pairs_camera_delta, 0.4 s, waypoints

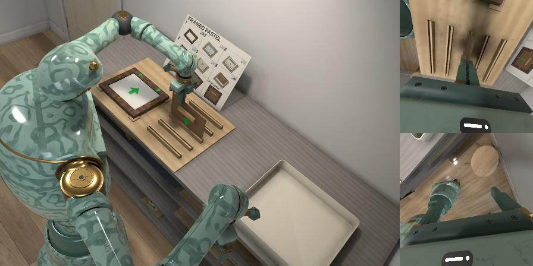R 36 288 924, -14 63 77, 37 75 -55, 110. L -78 -138 1428, -13 64 76, 71 -48 52, 3. Base. Camera 1162, 13 -64 -76

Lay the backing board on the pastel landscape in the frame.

L: position x=+1 y=-7 z=-8 rotation rx=+0.0 ry=-0.1 rz=-0.2 grip=-3 | base forward=+0 left=+0 turn_left=+0.0
